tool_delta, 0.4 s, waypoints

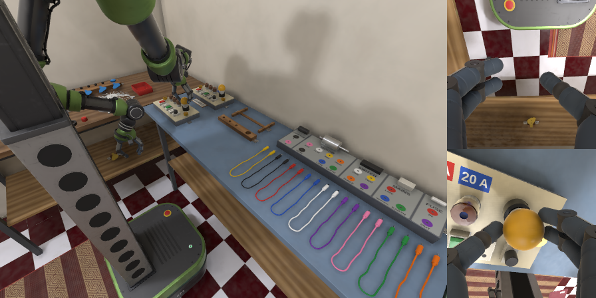R -214 524 1018, 20 98 -8, 89 -21 -39, 38, tips 0 -28 145, 12 26 146, -12 29 147. L -451 674 753, 0 100 0, -84 0 -54, 40, tips 0 29 145, 12 -28 147, -12 -28 146. Base. Camera 1413, 0 65 76, 100 0 0

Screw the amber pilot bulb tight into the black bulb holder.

R497500502500500500527t500485501i500518500m500513500 L500500500500500500501t500500500i500500500m500500500 B500500500
